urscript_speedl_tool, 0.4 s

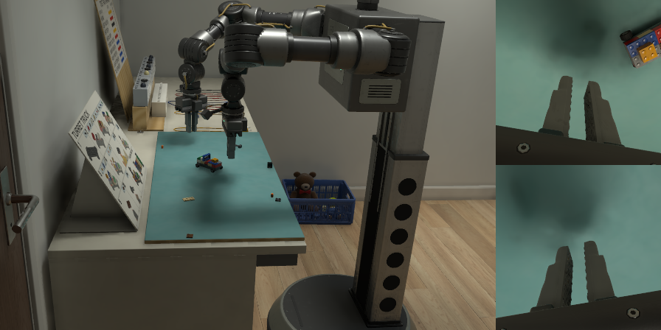R -181 599 1875, 0 100 0, 76 0 65, 14. L -28 574 1561, 0 100 0, -17 0 99, 14. Base. Camera 668, 2 36 93, 100 -4 0

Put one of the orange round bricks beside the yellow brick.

speedl(in_tool([0.000, 0.000, 0.000, 0.00, 0.00, 0.00]), a=5) # right
rq_move(223) # right
speedl(in_tool([-0.119, -0.190, 0.001, 0.00, 0.00, -1.49]), a=5) # left
rq_move(222) # left
set_base([0.000, 0.000, 0.000])
